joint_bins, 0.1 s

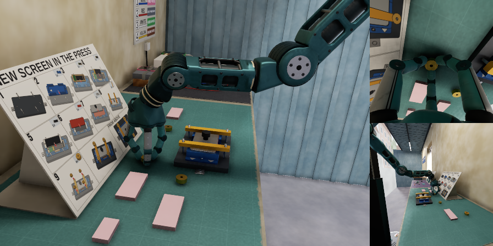R joints -61 31 60 -18 -55 -151, 367 452 17, 0 0 -100, -80 -60 0, 21, tips 0 -19 152, 16 9 152, -17 10 152. Torso joints 768. Base. Camera -287 784 408, 77 -52 -37, -55 -84 5

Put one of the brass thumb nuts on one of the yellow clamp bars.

128 128 128 128 128 128 8 128 125 132 132 130 133 123 131 133 128 128 128 128
